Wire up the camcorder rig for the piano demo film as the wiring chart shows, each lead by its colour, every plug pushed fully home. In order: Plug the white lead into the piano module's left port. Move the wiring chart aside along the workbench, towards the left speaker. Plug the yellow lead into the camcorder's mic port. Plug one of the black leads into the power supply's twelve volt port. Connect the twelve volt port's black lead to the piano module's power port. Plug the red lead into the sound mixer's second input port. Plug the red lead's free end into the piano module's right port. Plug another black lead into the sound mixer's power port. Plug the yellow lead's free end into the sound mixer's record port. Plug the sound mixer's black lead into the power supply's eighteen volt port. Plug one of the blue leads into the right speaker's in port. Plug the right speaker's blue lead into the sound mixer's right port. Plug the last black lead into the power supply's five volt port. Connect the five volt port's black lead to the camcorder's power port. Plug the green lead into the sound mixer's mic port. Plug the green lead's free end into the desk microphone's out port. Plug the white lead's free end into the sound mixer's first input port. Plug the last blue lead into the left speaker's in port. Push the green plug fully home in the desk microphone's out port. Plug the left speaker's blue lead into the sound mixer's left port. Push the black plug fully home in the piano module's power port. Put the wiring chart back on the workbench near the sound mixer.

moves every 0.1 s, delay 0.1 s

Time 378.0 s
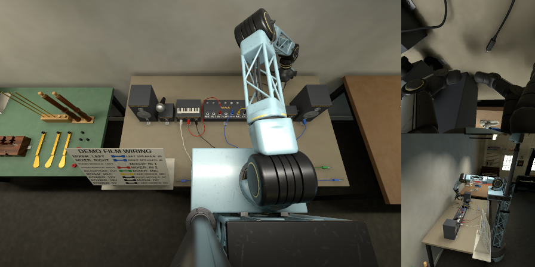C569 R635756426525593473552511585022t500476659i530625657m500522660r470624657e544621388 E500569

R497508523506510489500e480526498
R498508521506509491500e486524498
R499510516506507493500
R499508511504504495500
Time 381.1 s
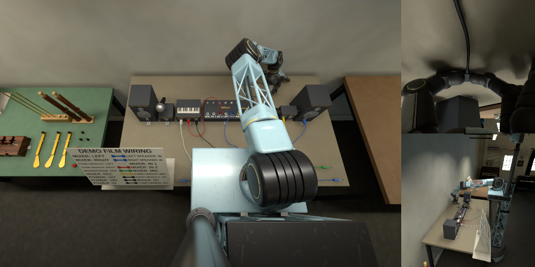C569 R634776436536590477567492574006t500482655i530622659m500512656r470615665e542646386 E500569

R499499499t500516493i500492506m500476486r500492505
R499494498t500516492i500492506m500475485r500492505e495497500
R499487497t500517491i500492506m500474484r500492505e493493501
R499479495499498499500t500518490i500492506m500473482r500492504
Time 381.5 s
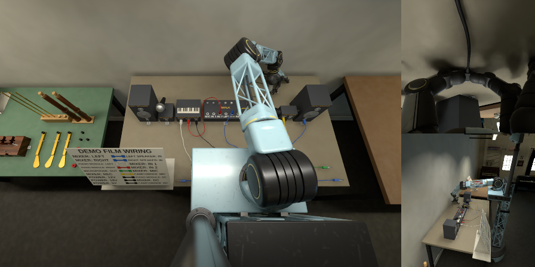C569 R634775436536590478567492574005t500483656i530617663m500512658r470606670e541645386 E500569

R498474493499496496500t500515492i500492505m500477486r500491504
R495472489498493494500t500512494i500492505m500482489r500491504
R493472486497490492500t500509495i500492505m500484491r500493503
R493472482496487490500t500511493i500492505m500482488r500497502
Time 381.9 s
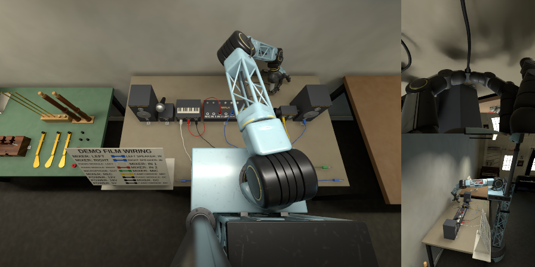C569 R633765432542588479562490578005t500484657i530607670m500512659r470595676e532636386 E500569

R492473478496486489500t500513492i500492504m500479486
R491472475495485490500t500515491i500495502m500477484r500501500
R490473472495484491500t500517489m500474481r500501499e452486485
R490473470494484491500i500497501m500473480e455484484
